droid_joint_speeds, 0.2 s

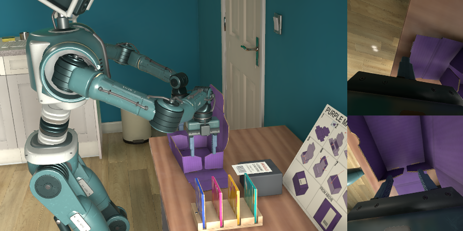R joints 65 26 -82 89 69 -86 -30, 465 -90 840, -1 1 -100, 100 3 -1, 67. L joints 64 52 -88 96 71 -74 49, 444 272 802, 0 1 -100, 5 -100 -1, 0. Torso joints 416. Base. Camera 152 -1653 1520, 13 94 -32, 99 -15 -5

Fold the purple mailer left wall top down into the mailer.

[0.00, 0.00, 0.00, -0.01, 0.00, 0.00, 0.00, 0.37, 0.10, -0.02, 0.06, 0.13, 0.05, -0.17, 0.10, 1.00, 0.000, 0.000, 0.000, 0.00]
